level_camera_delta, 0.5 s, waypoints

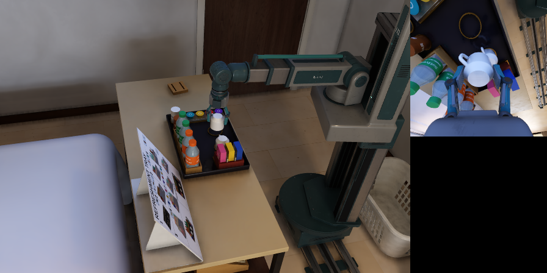R 91 1084 1358, 0 100 0, 97 0 -26, 57. Base. Camera 1225, 2 66 75, 100 -4 0

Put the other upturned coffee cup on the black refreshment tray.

R498576577500532500494 B500501500
